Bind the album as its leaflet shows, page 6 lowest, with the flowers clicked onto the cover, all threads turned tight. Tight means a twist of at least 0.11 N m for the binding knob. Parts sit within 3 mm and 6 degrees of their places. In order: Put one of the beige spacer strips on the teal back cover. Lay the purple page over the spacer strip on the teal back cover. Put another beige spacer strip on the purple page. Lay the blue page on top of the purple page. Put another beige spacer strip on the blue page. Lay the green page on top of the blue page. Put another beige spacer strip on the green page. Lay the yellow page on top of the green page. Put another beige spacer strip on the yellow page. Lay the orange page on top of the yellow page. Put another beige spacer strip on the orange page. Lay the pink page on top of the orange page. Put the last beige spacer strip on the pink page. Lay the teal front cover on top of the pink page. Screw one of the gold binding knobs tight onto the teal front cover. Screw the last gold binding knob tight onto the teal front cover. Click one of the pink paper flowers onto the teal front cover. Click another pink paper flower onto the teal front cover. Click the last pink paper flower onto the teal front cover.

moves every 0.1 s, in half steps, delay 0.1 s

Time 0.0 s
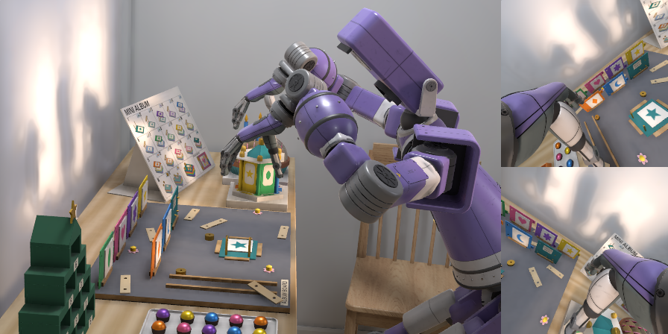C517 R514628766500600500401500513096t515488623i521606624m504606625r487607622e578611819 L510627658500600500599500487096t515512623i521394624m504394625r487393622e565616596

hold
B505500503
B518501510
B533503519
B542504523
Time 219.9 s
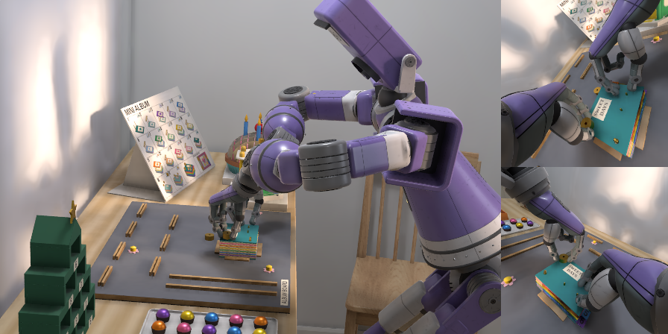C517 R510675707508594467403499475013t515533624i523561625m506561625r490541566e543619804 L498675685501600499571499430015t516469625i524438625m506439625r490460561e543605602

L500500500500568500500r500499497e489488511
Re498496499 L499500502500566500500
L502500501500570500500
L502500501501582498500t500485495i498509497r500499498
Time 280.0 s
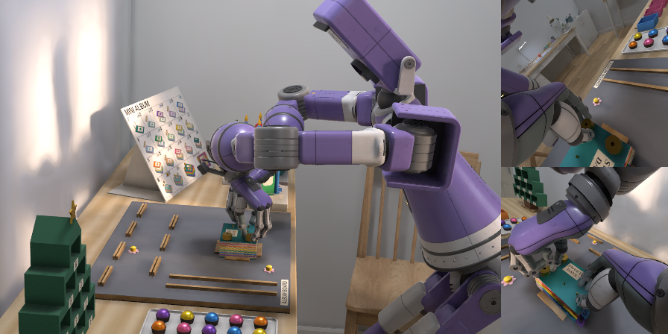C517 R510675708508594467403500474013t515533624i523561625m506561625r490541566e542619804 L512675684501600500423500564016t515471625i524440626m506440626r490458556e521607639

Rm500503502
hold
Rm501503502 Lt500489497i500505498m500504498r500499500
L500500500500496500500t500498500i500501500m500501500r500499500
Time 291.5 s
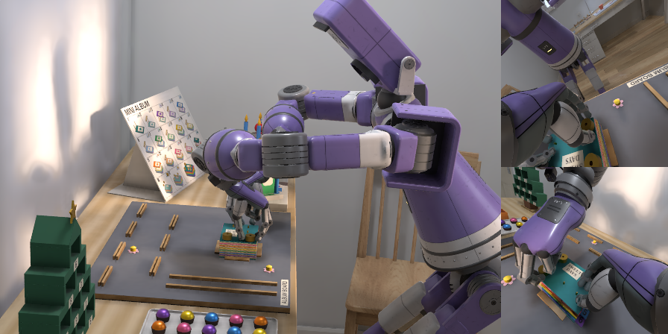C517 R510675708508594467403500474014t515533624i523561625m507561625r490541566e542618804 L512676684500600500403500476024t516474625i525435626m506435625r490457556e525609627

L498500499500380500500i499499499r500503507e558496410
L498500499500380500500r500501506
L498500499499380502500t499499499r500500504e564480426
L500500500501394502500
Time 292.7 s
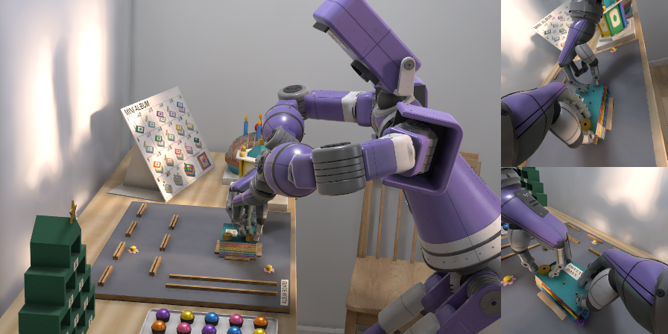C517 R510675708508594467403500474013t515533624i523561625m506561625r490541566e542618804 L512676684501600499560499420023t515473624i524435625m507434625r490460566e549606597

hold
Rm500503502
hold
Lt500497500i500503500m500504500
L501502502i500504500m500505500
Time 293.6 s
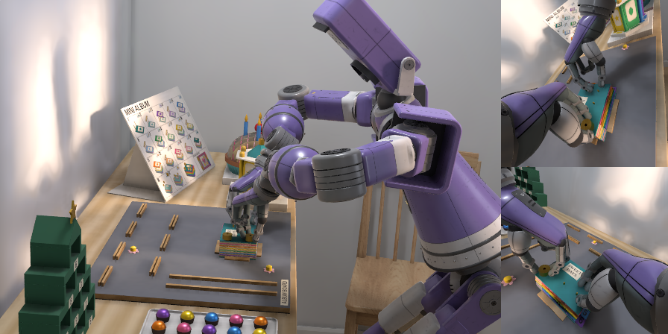C517 R510675708508594467403500474013t515533624i523561625m506561625r490541566e542618804 L512675685500600500567500426018t514472624i524439626m507438626r490460566e549609596

L500502500500518500500t502489498i499503499m500505498r500500497
L502502499500540500500t501488497i499504498m500506497
Rm500503502 L500502500500560500500t501490498i499505499m500505498r500500497
L500502500500570500500m500507497r500500497
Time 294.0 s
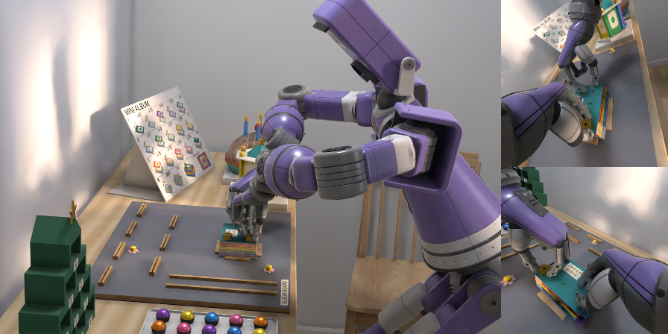C517 R510675708508594467403500474014t515533624i523561625m507562625r490541566e542618804 L512676684501600500549499413016t515470624i524439625m506439625r490460564e550607596

L500500500500574500500t500489497i499506498r500500497e478490519
L500500500500574500500t500487496m500507497r500500497
L500502500500576500500r500500497
L500500500500592500500i499506498e455518542
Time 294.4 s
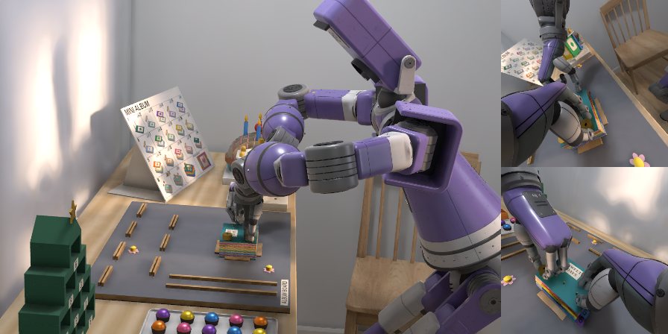C517 R510675708508594467403500474014t515533624i523561625m507562625r490541566e542618804 L512676684500600499497499400015t515470624i524439625m506439625r490459560e546606600

Rm499503502 L500500500501606498500r500499498
L502500501501616498500e436512574
L502500501502616501500
L500500500500618500500r500499499e446502585
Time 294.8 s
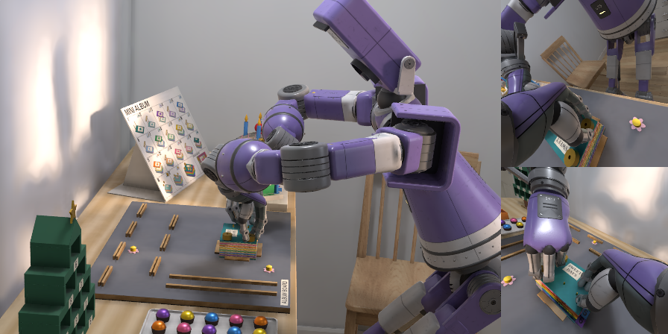C517 R510675707508594467403500474013t515533624i523561625m506561625r490541566e542618804 L512676684500600500427500431015t515470624i524440625m506439625r490459557e535610611

L500500500500618500500
L500500500499618502500e457492588
Rm501503502 L500500500499618502500t499487496r500499499
Rm501504502 L500500500498618501500e478484566
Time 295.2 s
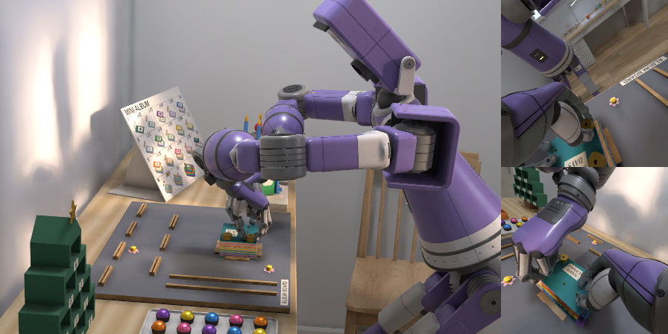C517 R510675707508594467403500474013t515533624i523561625m506561625r490541566e542618804 L512676684501600501401501511015t516470624i524440625m506439625r490458557e524610629

L500500500498614501500e485478554
L500500500499578502500e490480537
L500500500499534502500
hold
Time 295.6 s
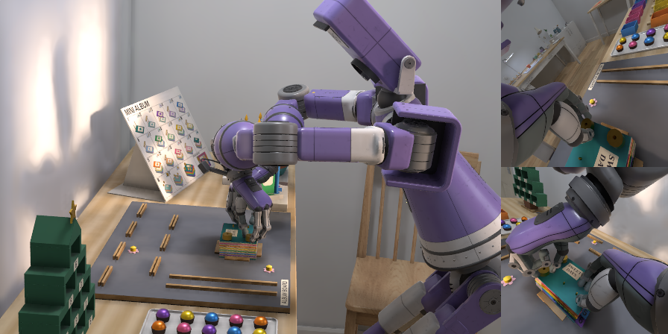C517 R510675708508594467403500474013t515533624i523561625m507561625r490541566e542618804 L512676684501600500429501571015t516470624i524439625m506440625r490457556e521607640

Rm500504502
Lt498489497i499505498m500506498
L500500500499498502500t499495499i500502499m500502499
L500500500500492500500t500501500i500499500m500499500
L500500500500458500500t500501500i500499500
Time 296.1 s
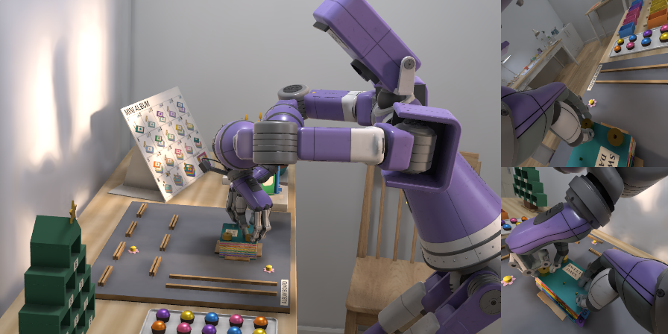C517 R510675708508594467403500474013t515533624i523561625m506561625r490541566e542618804 L512676684501600500429500571016t515470624i524439625m506439625r490457556e521606641

L500500500499416502500t500502500i500498500m500499500e509506465
L498502499499392502500m500498500
L498502499500382500500e522508435
L499502498500382500500
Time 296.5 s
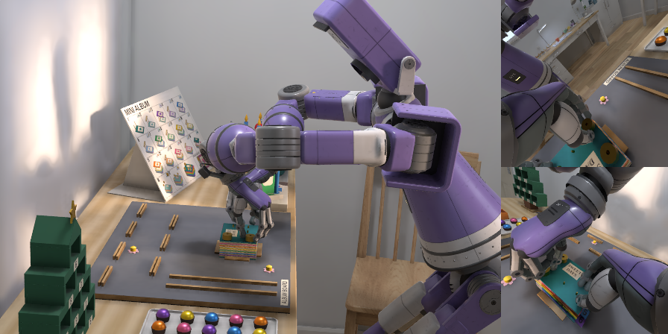C517 R510675708508594467403500474014t515533624i523561625m507562625r490541566e542618804 L512676685500600500403500525020t515473624i524437625m506437625r490457556e522608634

Rm499504502 L499500498500378500500e543500410
L500500500500382500500t500499500i500499500
L500500500500382500500m500499500r500501501e557492414
L500500500502382501500
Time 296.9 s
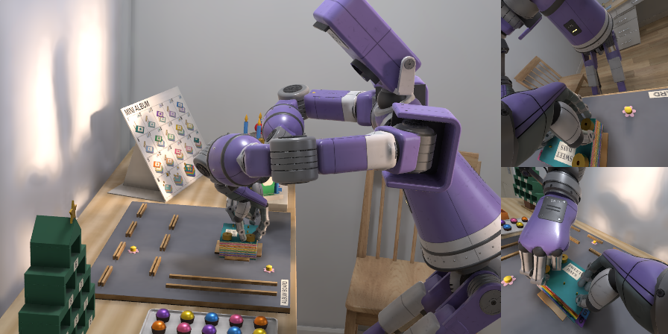C517 R510675708508594467403500474014t515533624i523561625m506562625r490541566e542618804 L512676684500600499419500441021t515473624i524436625m506436625r490457556e531609617

Rm500504502 L498500499501382502500r500500501e566480425
L500500500501396502500
Rm501504502 L500498500502418501500e536464468
L500500500502432501500m500499500r500501501
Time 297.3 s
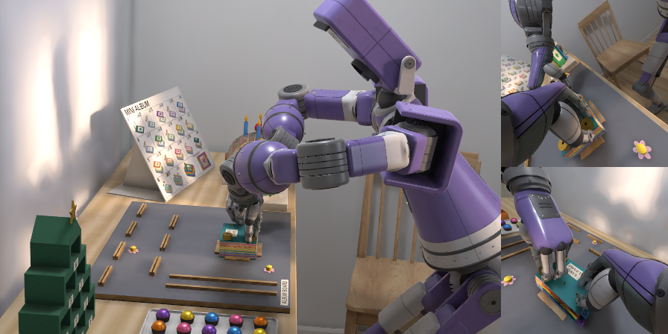C517 R510675708508594467403500474014t515533624i523561625m506562625r490541566e542618804 L512676684500600499489499401021t515472624i524436625m506435625r490457557e543605602

L500500500500436500500i499499500r500501503e518480486
Re500502500 L502500501500438500500r500501505e519512482
Rm500503501e500504500 L502500501500438500500r500501504e517538482
L498500499500436500500e515552483
